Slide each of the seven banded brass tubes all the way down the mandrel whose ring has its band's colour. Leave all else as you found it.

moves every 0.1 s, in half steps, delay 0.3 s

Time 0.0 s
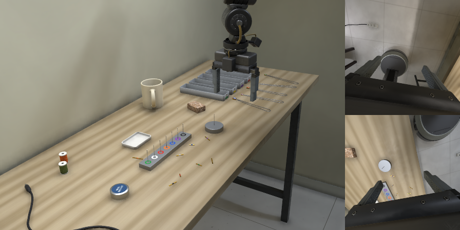C525 R539602498500600500579500439110e550500549 L605584395500600500421500561110e664484391

hold
R498498499
R485496494496502505500
R464492488491506510500
R441488481485510516500e504522528
R417480478481514524500e505530533
R396470476477520529500e506540537
R381460480474526534500e507552541
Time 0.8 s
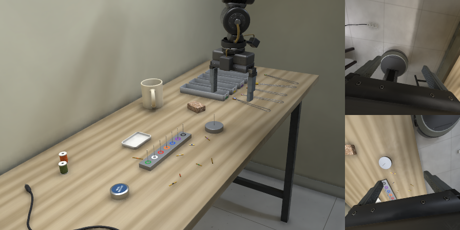C525 R535601497496600497578501437110e550501551 L605584395500600500421500561110e663484391

R365452490471530537500e508564544
R356446502470536539500e507574540
R353444520472542538500e504582528
R355448535473546536500e503594520
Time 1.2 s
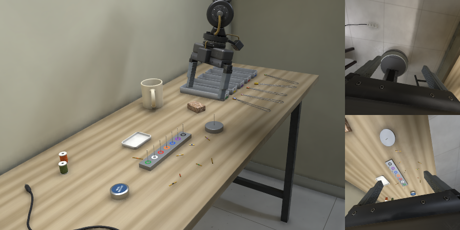C525 R513595493474595483567504426110e551509559 L605584395500600500421500561110e664484391

R363460548474550532500e500604506
R378476556476554524500e495608488
R398498558479554515500e492604471
R415520550483554508500e489602453
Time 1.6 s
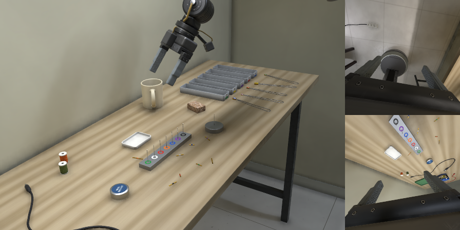C525 R482583497444580476541502409110e553526565 L605584395500600500421500561110e663484391

R436540536487550501500e486592433
R459556511490544491500e483580420
R481566488492538485500e483568408
R498568464495530480500e484554397
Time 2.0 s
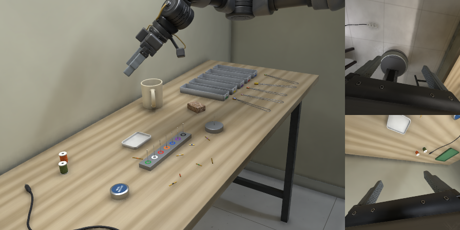C525 R459583510429570490503489401110e551549559 L605584395500600500421500561110e664484391

R510564443498522477500e485536394
R522554425501516473500e485522392
R529542415503508474500e488510397
R534530412505502476500e492500406
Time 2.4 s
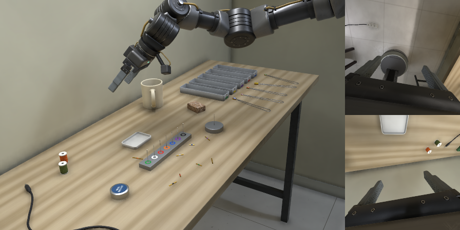C525 R453596508437577505474485405110e547563539 L605584395500600500421500561110e664484391

R535518416506500481500e495492417
R534510425505498483500e496486426
R528504439504496485500e498488441
R522500454503496488500
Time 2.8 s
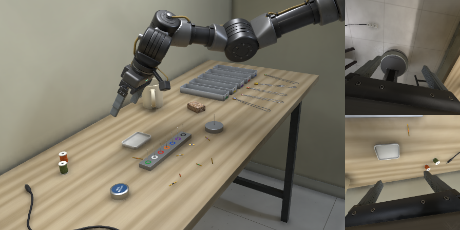C525 R458606490453588510465492407110e544566517 L605584395500600500421500561110e663484391

R515498469502498492500
R509498484
hold
hold
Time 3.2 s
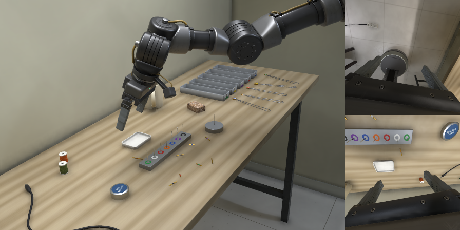C525 R464608476463592512467499406110e543563504 L605584395500600500421500561110e664484391

hold
R500510500500498500460
R500526500500498500460
R500550500500500500460
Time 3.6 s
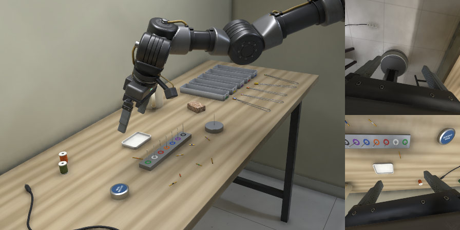C525 R466608474465593513467500406110e543563502 L605584395500600500421500561110e664484391

R500572500500500500460
R500580500500500500460
R500578500499500502460
R502560501499500502460
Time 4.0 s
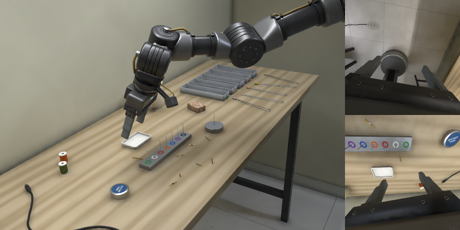C525 R465616474465593512467500406077e544565503 L605584395500600500421500561110e664484391

R502536501499500502471
R500516500
R500506500
hold
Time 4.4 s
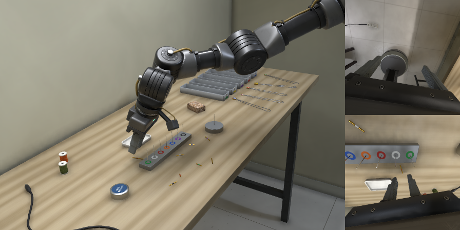C525 R465631474465593513467500406020e546571505 L605584395500600500421500561110e664484391

hold
R505504497
R509508496
R507512498
R502512499
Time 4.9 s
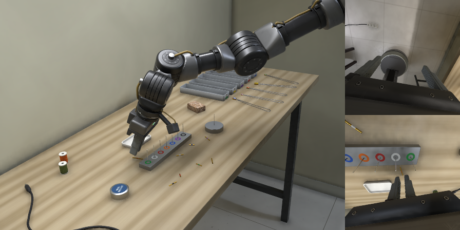C525 R465632474464593512467500406012e547572505 L605584395500600500421500561110e664484391

R500512500
R500510500
R500508500
R500508500
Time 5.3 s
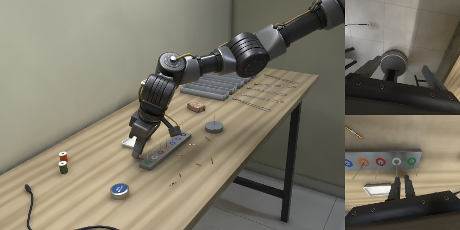C525 R467634474464593512467500406012e548573505 L605584395500600500421500561110e664484391

hold
hold
hold
R500502500501500498494 L500500500
